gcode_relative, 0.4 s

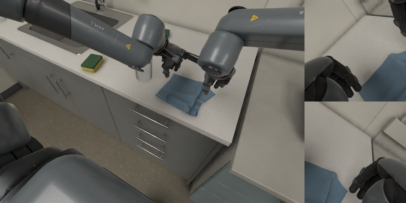R 540 52 94, 1 1 -100, 97 -23 1, 31, tips 17 23 124, 26 71 125, 6 70 125, -13 40 66. L 551 209 91, 3 1 -100, -99 15 -3, 31, tips 17 -23 124, 26 -70 125, 6 -70 124, -13 -40 67. Camera 116 38 490, 53 31 -79, 50 -87 0

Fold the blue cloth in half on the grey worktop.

T1 G91 G1 X5.0 Y-0.8 Z-3.6 A-0.3 B0.5 C0.7 S30.4
T2 G91 G1 X5.9 Y-0.8 Z-2.9 A-0.6 B1.6 C3.3 S30.4
